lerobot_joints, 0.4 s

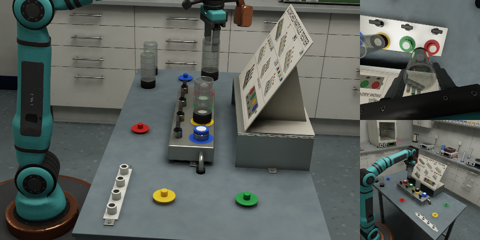R joints -41 0 84 0 95 -12, 511 390 254, 0 1 -100, -79 61 1, 57. Base. Camera 1331 -956 753, -51 74 -44, 81 58 2
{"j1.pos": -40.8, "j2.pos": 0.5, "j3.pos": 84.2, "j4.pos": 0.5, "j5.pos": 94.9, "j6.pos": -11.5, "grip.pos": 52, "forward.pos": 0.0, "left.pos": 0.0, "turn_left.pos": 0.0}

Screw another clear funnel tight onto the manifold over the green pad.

{"j1.pos": -35.6, "j2.pos": -2.1, "j3.pos": 90.6, "j4.pos": 0.2, "j5.pos": 91.1, "j6.pos": -26.2, "grip.pos": 43, "forward.pos": 0.0, "left.pos": 0.0, "turn_left.pos": 0.0}
